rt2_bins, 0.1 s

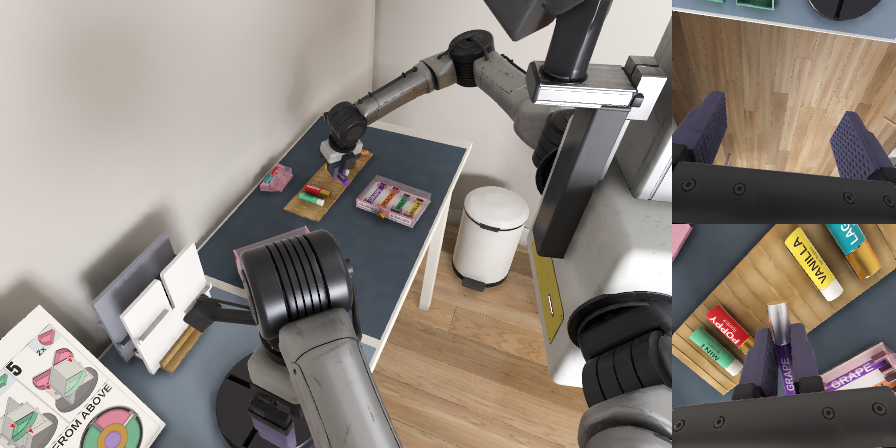R 500 -473 68, 19 -22 -96, -76 -65 0, 15. L 402 299 364, 2 0 -100, -32 -95 0, 94. Base. Camera 322 538 834, 13 -72 -68, -99 -16 -1

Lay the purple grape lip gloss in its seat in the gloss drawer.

0 124 129 129 128 127 114 229 128 128 128 128 128 128 0 128 128 128
